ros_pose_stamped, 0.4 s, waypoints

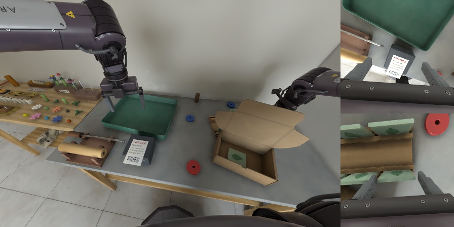R 458 -556 91, 15 -1 -99, -9 -100 0, 89. L 500 111 246, 0 0 -100, 0 -100 0, 110. Base. Camera 136 -13 552, 70 -9 -71, -13 -99 0
right_pose: {position: {x: 0.4576, y: -0.5559, z: 0.0907}, orientation: {x: 0.996, y: -0.047, z: 0.076, w: 0.001}}
right_gripper: {position: 0.0893}
left_pose: {position: {x: 0.4998, y: 0.1108, z: 0.2459}, orientation: {x: -1.000, y: 0.000, z: 0.001, w: 0.001}}
left_gripper: {position: 0.1100}
base: {forward: 0.0000, left: 0.0000, turn_left: 0.000}

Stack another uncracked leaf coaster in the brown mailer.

right_pose: {position: {x: 0.4574, y: -0.5557, z: 0.0903}, orientation: {x: 0.996, y: -0.047, z: 0.075, w: 0.005}}
right_gripper: {position: 0.0773}
left_pose: {position: {x: 0.4998, y: 0.1107, z: 0.2459}, orientation: {x: -1.000, y: 0.000, z: 0.000, w: 0.001}}
